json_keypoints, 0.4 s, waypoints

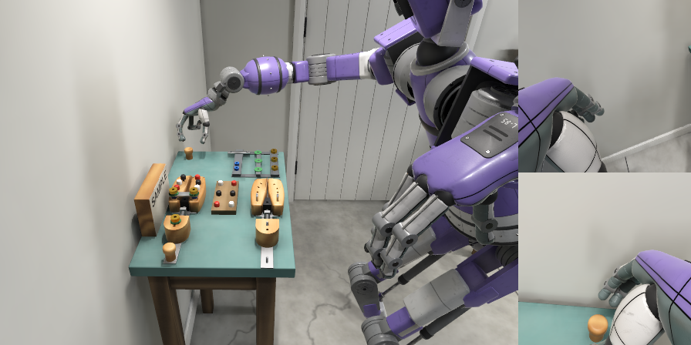R 660 -318 71, 11 43 -90, 97 -26 -1, 55, tips 15 14 125, 24 83 126, 6 83 125, -10 41 66. L 269 441 332, -1 0 -100, -98 -18 0, 96, tips 15 12 123, 21 -106 124, 4 -106 125, -13 -107 122. Base. Camera 438 709 573, 1 -85 -52, -100 -1 0
{"right": {"points": [646.9, -369.3, 178.9, 623.7, -308.4, 71.5, 695.8, -327.5, 71.0], "thumb": [14.7, 13.6, 124.7], "index": [23.6, 83.1, 125.7], "middle": [6.1, 83.3, 125.4], "ring": [-10.0, 40.7, 65.5]}, "left": {"points": [269.7, 440.9, 452.0, 212.0, 430.7, 332.3, 326.1, 451.2, 331.7], "thumb": [15.1, 12.0, 123.1], "index": [21.1, -105.7, 124.2], "middle": [4.0, -106.2, 125.3], "ring": [-12.5, -106.9, 121.5]}, "base": [0.0, 0.0, 0.000]}

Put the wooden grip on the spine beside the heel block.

{"right": {"points": [671.6, -323.7, 178.8, 646.0, -309.1, 59.1, 700.3, -323.7, 58.9], "thumb": [15.2, 21.2, 124.2], "index": [23.6, 74.7, 125.2], "middle": [6.1, 74.2, 124.9], "ring": [-10.0, 40.7, 64.6]}, "left": {"points": [269.9, 440.8, 452.0, 212.2, 430.6, 332.3, 326.4, 451.0, 331.7]}, "base": [-0.2, -0.2, 0.000]}
